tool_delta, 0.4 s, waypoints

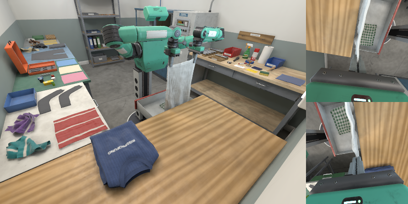R 132 346 945, 0 100 0, 58 0 -82, 3. L 336 363 1092, 0 100 1, -58 -1 82, 3. Base. Camera 1555, 2 58 82, 100 -3 0

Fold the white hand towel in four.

R500553508500500500498 L500447507500500500497 B500500500
